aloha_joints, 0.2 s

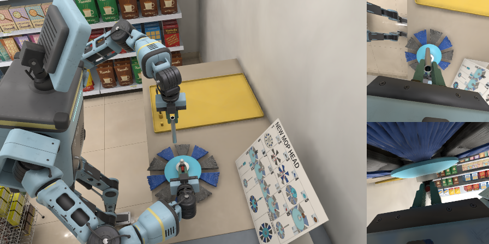R joints 70 45 -72 79 -37 56 -93, 507 -135 68, -1 95 -33, -100 -1 0, 13. L joints 134 2 -110 74 -57 83 153, 486 -29 274, -1 0 -100, 100 -2 -1, 18. Torso joints 479. Base. Camera 507 -802 1073, 2 69 -73, 100 -8 -5
[2.345, 0.036, -1.913, 1.284, -0.996, 1.444, 2.673, 0.16, 1.227, 0.792, -1.264, 1.387, -0.648, 0.970, -1.625, 0.11, 0.479, 0.000, 0.000, 0.000]

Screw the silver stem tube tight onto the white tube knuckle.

[2.295, -0.153, -1.919, 1.022, -0.982, 1.480, 2.716, 0.10, 1.228, 0.792, -1.264, 1.387, -0.649, 0.969, -1.624, 0.07, 0.479, 0.000, 0.000, 0.000]
